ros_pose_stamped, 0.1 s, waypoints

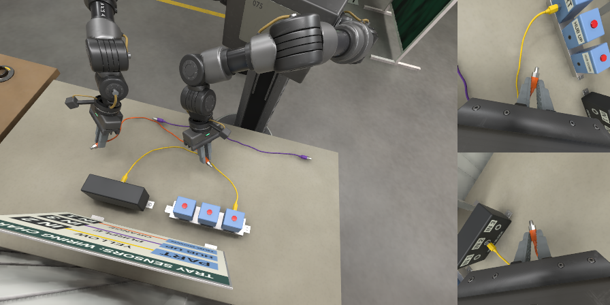R 702 -278 90, 52 -9 -85, -38 -92 -13, 13. L 564 30 89, 24 30 -92, 93 -33 14, 13. Base. Camera 854 190 759, -46 -14 -88, -50 86 13
right_pose: {position: {x: 0.7023, y: -0.2784, z: 0.0896}, orientation: {x: -0.940, y: 0.204, z: -0.273, w: 0.009}}
right_gripper: {position: 0.0130}
left_pose: {position: {x: 0.5644, y: 0.0299, z: 0.0895}, orientation: {x: -0.794, y: -0.575, z: -0.192, w: 0.052}}
left_gripper: {position: 0.0131}
base: {forward: 0.0000, left: 0.0000, turn_left: 0.000}

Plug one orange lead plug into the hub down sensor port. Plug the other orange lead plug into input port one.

right_pose: {position: {x: 0.7014, y: -0.2528, z: 0.0886}, orientation: {x: -0.949, y: 0.162, z: -0.270, w: 0.032}}
right_gripper: {position: 0.0005}
left_pose: {position: {x: 0.5773, y: 0.0316, z: 0.0884}, orientation: {x: -0.824, y: -0.530, z: -0.197, w: 0.033}}
left_gripper: {position: 0.0001}
